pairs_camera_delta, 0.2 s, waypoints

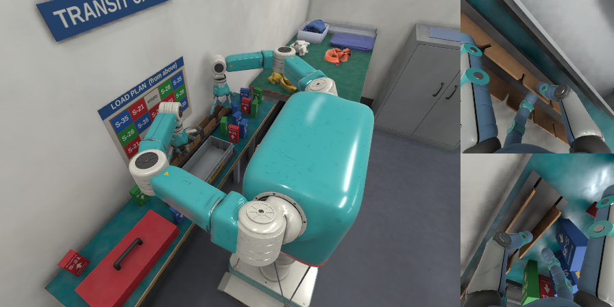R -37 -243 1155, 8 71 70, 81 37 -46, 22, tips 0 -18 123, 95 0 110, 0 18 123, -95 0 110. L -204 -1 957, 3 69 73, 88 33 -34, 2, tips 0 8 124, 93 0 111, 0 -7 124, -97 0 108. Base. Camera 744, -2 -69 -73

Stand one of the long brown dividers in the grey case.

R: position x=+0 y=+0 z=+0 grip=-1 thumb thumb_x=+0 thumb_y=+1 thumb_z=+0 index index_x=+2 index_y=+0 index_z=-2 middle middle_x=+0 middle_y=+1 middle_z=+0 ring ring_x=-2 ring_y=+0 ring_z=-2 | L: position x=+0 y=+1 z=+0 rotation rx=-0.2 ry=+0.0 rz=+0.0 grip=-2 thumb thumb_x=+0 thumb_y=-2 thumb_z=-2 index index_x=+3 index_y=+0 index_z=-3 middle middle_x=+0 middle_y=+4 middle_z=-3 ring ring_x=+1 ring_y=+0 ring_z=+1 | base forward=+0 left=+0 turn_left=+0.0
